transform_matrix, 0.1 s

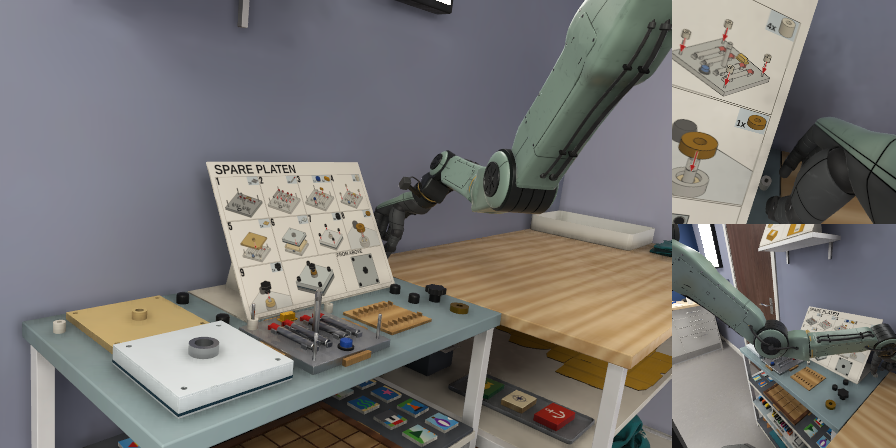R 736 -294 61, 9 21 -97, 98 -22 4, 16, tips 20 31 149, 20 81 150, 8 52 90, -13 49 79. Base. Camera -191 691 377, 73 -66 -19, -65 -75 9
matrix: 0.201 0.975 0.091 0.736 0.953 -0.216 0.212 -0.294 0.226 0.044 -0.973 0.061; gripper: 0.016; thumb: 0.020 0.031 0.149; index: 0.020 0.081 0.150; middle: 0.008 0.052 0.090; ring: -0.013 0.049 0.079
base: 0.000 0.000 0.000

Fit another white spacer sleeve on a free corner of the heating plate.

matrix: 0.170 0.982 0.078 0.755 0.963 -0.182 0.198 -0.281 0.209 0.042 -0.977 0.048; middle: 0.008 0.052 0.089; ring: -0.013 0.048 0.079
